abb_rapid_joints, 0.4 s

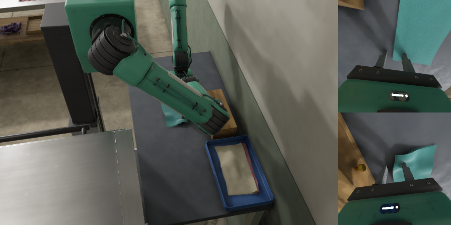R joints 52 13 -113 92 -133 66 2, 358 11 880, 1 1 -100, -100 -8 -1, 43. L joints 57 38 -122 105 40 -54 7, 346 195 874, 1 1 -100, -100 -7 -1, 43. Torso joints 942. Base. Camera 167 -1048 2126, 6 66 -75, 100 -10 0
T_ROB_R: MoveAbsJ [51.9,13.1,-112.7,92.3,-133.2,65.5,2.2], vmax, fine, tool0;
T_ROB_R: g_MoveTo 42.5;
T_ROB_L: MoveAbsJ [56.7,38.0,-121.7,105.1,40.1,-54.3,6.5], vmax, fine, tool0;
T_ROB_L: g_MoveTo 42.9;
Set_torso [941.7];
Set_base [0.0,0.0,0.0];

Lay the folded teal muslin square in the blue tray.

T_ROB_L: MoveAbsJ [56.1,38.1,-121.7,105.3,39.3,-54.4,7.1], vmax, fine, tool0;
Set_base [-0.1,-0.3,0.0];
